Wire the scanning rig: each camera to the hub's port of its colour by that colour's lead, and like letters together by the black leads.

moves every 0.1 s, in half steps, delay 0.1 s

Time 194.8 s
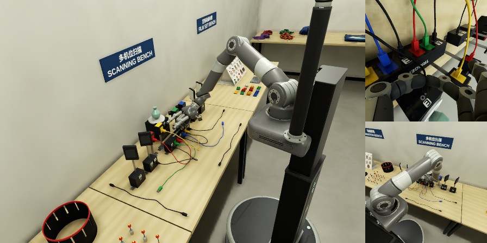C532 R475711573433563460468427440000t500487659i530594677m500507662r470593677e570585577

R484502509496500493500
R471502513496500490500i500501500r500501499
R468504513496500490500
R473504512496502490500
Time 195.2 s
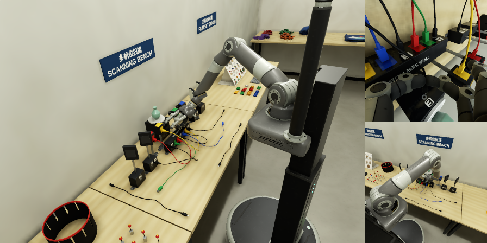C532 R471712575437565458464427442000t500487659i530593677m500507662r470593677e566586575

R473504515
R470504512
R476506509
R481506504
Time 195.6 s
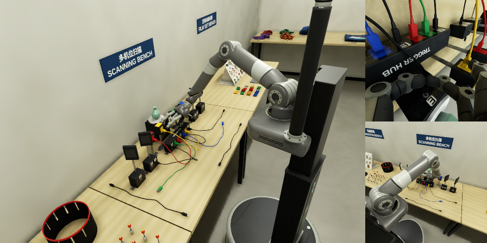C532 R465713578439567458461428443000t500487659i530593677m500507662r470593676e560590573

R486504502t500510494i500501499m500485490r500502500
R489502500t500511493m500482488
Rt500512492m500480486
R496500496t500514491m500478485
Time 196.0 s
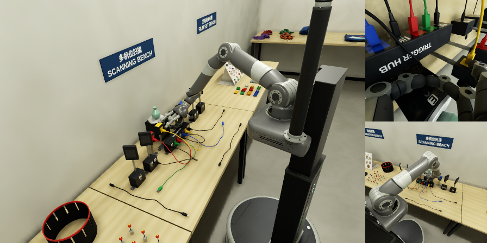C532 R462714579438567458461428443000t500487659i530594676m500507662r470592677e558592573

Rt500515490m500476483
Rt500516489m500475481
hold
hold
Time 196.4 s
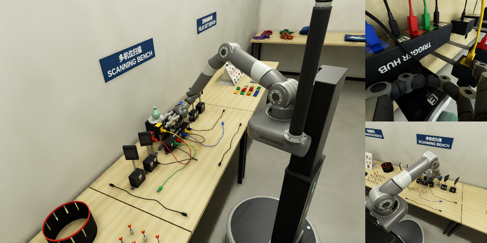C532 R462714579438566458461428443000t500487659i530594676m500507662r470592677e558592573

hold
hold
hold
hold
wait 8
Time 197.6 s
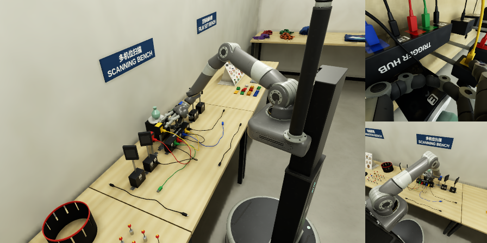C532 R462714579438566458461428443000t500487659i530594676m500507662r470592678e558592573

hold
hold
hold
hold
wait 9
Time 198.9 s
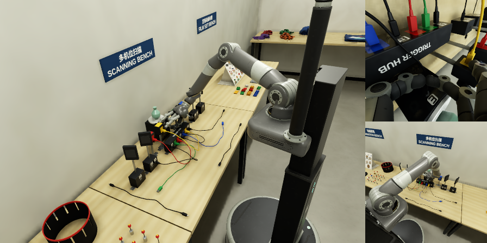C532 R462714579438566458461428443000t500487659i530594676m500507662r470592678e558592573

hold
hold
hold
hold
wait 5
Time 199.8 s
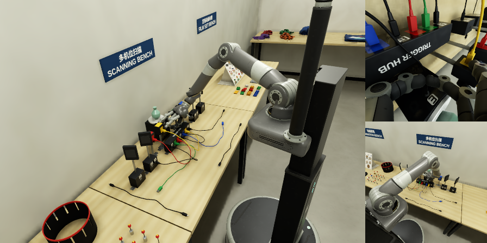C532 R462714579438566458461428443000t500487659i530594676m500507662r470592678e558592573

hold
hold
hold
hold
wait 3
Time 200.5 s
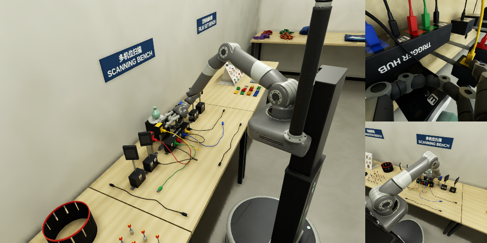C532 R462714579438566458461428443000t500487659i530594676m500507662r470592678e558592573

hold
hold
hold
hold
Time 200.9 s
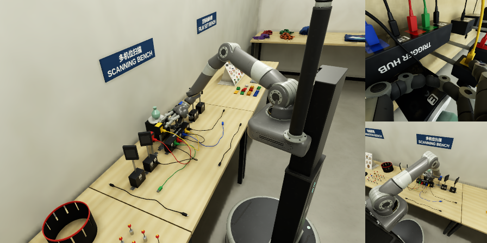C532 R462714579438566458461428443000t500487659i530594676m500507662r470592678e558592573

hold
hold
hold
hold
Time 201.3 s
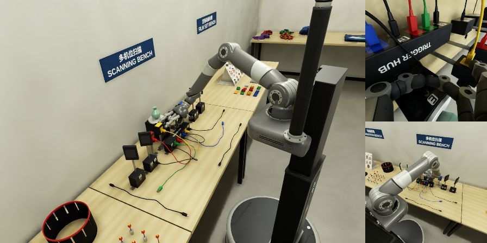C532 R462714579438566458461428443000t500487659i530594676m500507662r470592678e558592573

hold
hold
hold
hold
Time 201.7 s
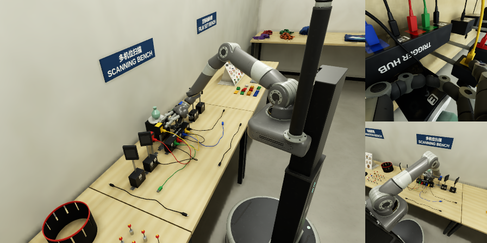C532 R462714579438566458461428443000t500487659i530594676m500507662r470592678e558592573

hold
hold
hold
hold
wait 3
